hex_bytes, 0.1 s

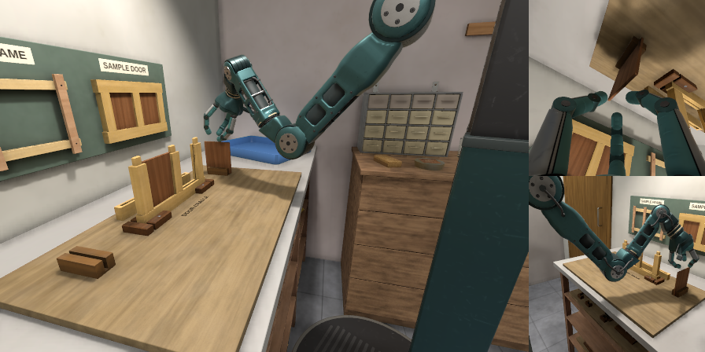R -170 131 856, -48 86 15, -24 3 -97, 33, tips 0 -25 152, 21 12 153, -21 12 153. Base. Camera 1118, 0 32 95, 100 1 0

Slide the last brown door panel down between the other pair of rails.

825808849800800800C6F800800800800800800800800800800800800
